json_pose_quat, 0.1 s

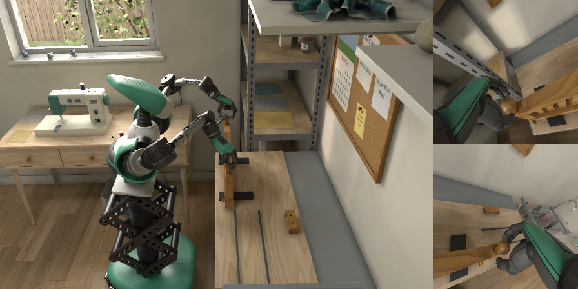R 438 -176 255, 0 1 -100, 75 -66 -1, 42, tips 16 19 124, 23 76 125, 6 76 125, -10 40 63, -21 38 58. L 442 269 254, 0 -2 -100, -98 -21 0, 41, tips 15 -18 124, 24 -75 125, 6 -74 125, -10 -40 65, -22 -39 59. Base. Camera 425 -1531 1185, -2 85 -52, 100 1 -3
{"right": {"position": [0.438, -0.176, 0.255], "rotation": [0.005, -0.910, -0.414, -0.001], "gripper": 0.042, "thumb": [0.016, 0.019, 0.124], "index": [0.023, 0.076, 0.125], "middle": [0.006, 0.076, 0.125], "ring": [-0.010, 0.040, 0.063], "little": [-0.021, 0.038, 0.058]}, "left": {"position": [0.442, 0.269, 0.254], "rotation": [0.005, 0.778, -0.628, 0.007], "gripper": 0.041, "thumb": [0.015, -0.018, 0.124], "index": [0.024, -0.075, 0.125], "middle": [0.006, -0.074, 0.125], "ring": [-0.010, -0.040, 0.065], "little": [-0.022, -0.039, 0.059]}, "base": [0.000, 0.000, 0.000]}

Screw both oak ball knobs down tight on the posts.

{"right": {"position": [0.437, -0.178, 0.254], "rotation": [0.005, -0.844, -0.537, 0.000], "index": [0.023, 0.075, 0.125], "ring": [-0.010, 0.040, 0.065], "little": [-0.021, 0.039, 0.059]}, "left": {"position": [0.443, 0.269, 0.255], "rotation": [0.004, 0.897, -0.441, 0.004], "thumb": [0.014, -0.018, 0.124], "little": [-0.021, -0.039, 0.059]}}
